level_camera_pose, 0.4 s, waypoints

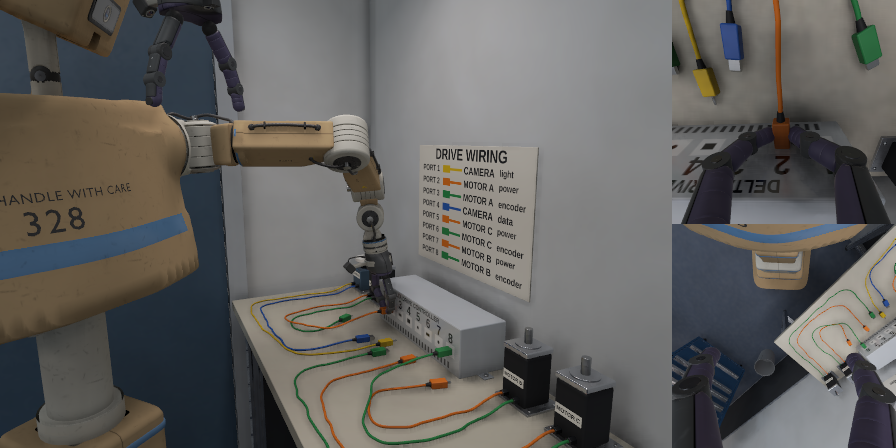R -169 -50 616, 5 100 -3, 46 0 89, 126, tips 0 -74 146, 0 74 147. L 115 423 1126, 15 99 2, -34 3 94, 11, tips 0 12 145, 0 -16 146. Base. Camera 1329, 0 18 98, 100 2 0
R458487404505600497546500589126t500500500i500500500 L529606532515599502466503594011t500500500i500500500 B500500500

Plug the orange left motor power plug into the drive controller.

R457487404505600497546500589126 L529606531515599502466503594016t500503500i500499500
